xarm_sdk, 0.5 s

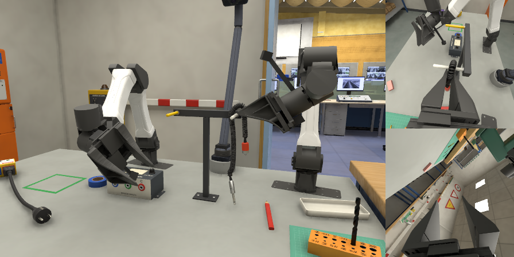R 475 -19 135, 25 96 -8, -79 25 56, 52. L 280 153 262, 20 -82 -53, -98 -15 -13, 12. Camera 931 333 336, -88 -44 -17, -44 90 0
right.set_servo_cartesian([474.9, -19.4, 135.5, 98.1, 55.8, 172.2])
right.set_gripper_position(593)
left.set_servo_cartesian([279.8, 153.1, 262.4, -166.7, -56.8, -92.3])
left.set_gripper_position(131)

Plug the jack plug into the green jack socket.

right.set_servo_cartesian([488.4, 20.2, 139.1, 81.9, 72.7, 165.5])
right.set_gripper_position(563)
left.set_servo_cartesian([299.3, 136.2, 333.4, -167.8, -56.1, -90.1])
left.set_gripper_position(81)
